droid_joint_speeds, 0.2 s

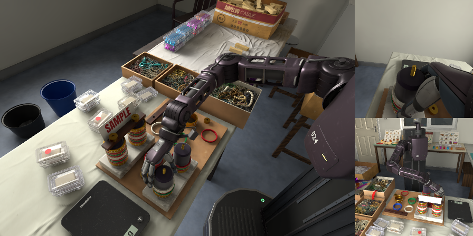R joints 71 33 -88 89 88 -34 21, 519 35 108, -25 42 -88, 79 61 6, 78, tips 13 -5 104, 18 85 105, 4 84 105, -11 85 102, -24 85 87. Torso joints 639. Base. Camera 497 326 693, -1 -68 -73, -99 -7 8

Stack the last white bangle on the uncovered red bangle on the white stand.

[0.22, 0.22, 0.16, 0.19, 0.22, -0.29, -0.03, 0.04, 0.000, 0.000, 0.000, 0.000, 0.000, 0.000, -0.005, -0.001, 0.000, 0.000, 0.000, 0.000, 0.000, 0.000, 0.000, 0.000, 0.000, 0.000, 0.00]
